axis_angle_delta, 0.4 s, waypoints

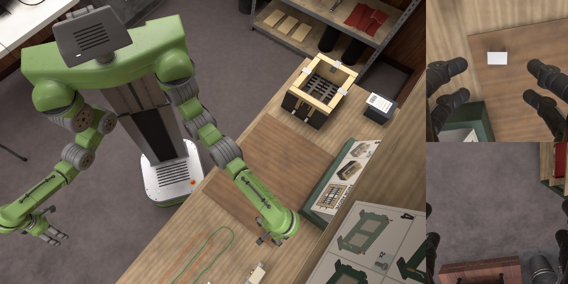R 374 -463 156, 0 0 -100, 89 46 0, 126, tips 18 -74 147, 18 74 147, -18 74 147, -18 -74 147. L 628 400 211, 0 0 -100, -91 -41 0, 59, tips 19 37 147, 18 -38 147, -18 -38 147, -18 38 147. Base. Camera 674 189 1305, -39 8 -92, 26 96 -3

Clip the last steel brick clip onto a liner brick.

right position: 0.0 0.0 0.0
left position: -0.8 1.4 -12.5; rotation: -0.30 -0.09 0.95 1.0; gripper: 5.9; index: 0.0 0.0 0.0; middle: 0.0 0.0 0.0; ring: 0.0 0.0 0.0
base: 0.0 0.0 0.0
